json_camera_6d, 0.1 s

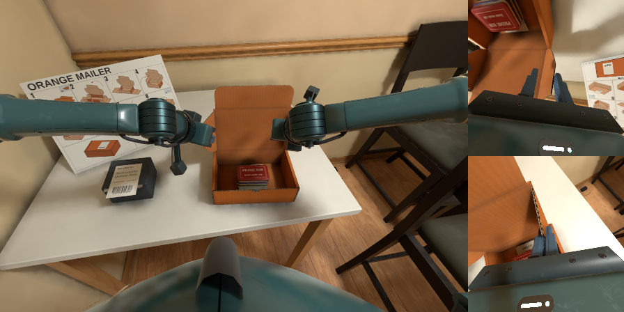R 155 -55 566, 11 2 99, 99 11 -11, 2. L -81 -51 551, 25 5 97, -94 -24 25, 32. Base. Head -3 46. Camera 532, 0 -70 -72
{"right": {"position": [0.155, -0.055, 0.566], "rotation": [0.116, -0.993, 0.008, 0.987, 0.114, -0.114], "gripper": 0.002}, "left": {"position": [-0.081, -0.051, 0.551], "rotation": [-0.248, 0.969, 0.014, -0.936, -0.243, 0.253], "gripper": 0.032}, "base": [0.000, 0.000, 0.000], "head": [-0.051, 0.798]}

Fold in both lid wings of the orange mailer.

{"right": {"position": [0.156, -0.053, 0.568], "rotation": [0.120, -0.993, 0.017, 0.986, 0.117, -0.122], "gripper": 0.000}, "left": {"position": [-0.103, -0.058, 0.532], "rotation": [-0.400, 0.914, 0.072, -0.824, -0.393, 0.409], "gripper": 0.040}, "base": [0.000, 0.000, 0.000], "head": [-0.050, 0.798]}
